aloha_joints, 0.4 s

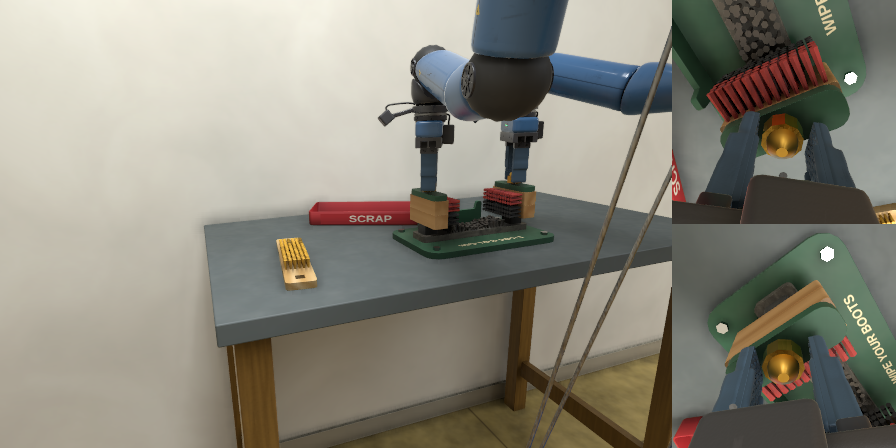R joints -15 9 98 0 -106 130, 471 -108 951, 0 0 -100, -91 42 0, 37. L joints -16 9 97 0 -106 -109, 473 106 952, 0 0 -100, -82 57 0, 37. Torso joints 812. Base. Camera -257 553 1083, 92 -31 -25, -33 -94 -3
[-0.271, 0.153, 1.697, 0.001, -1.850, -1.911, 0.39, -0.270, 0.149, 1.702, -0.002, -1.855, 2.276, 0.39, 0.812, 0.000, 0.000, 0.000]

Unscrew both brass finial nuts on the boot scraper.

[-0.271, 0.154, 1.698, 0.000, -1.854, -2.546, 0.17, -0.269, 0.151, 1.700, 0.000, -1.855, 2.909, 0.17, 0.812, 0.000, 0.000, 0.000]
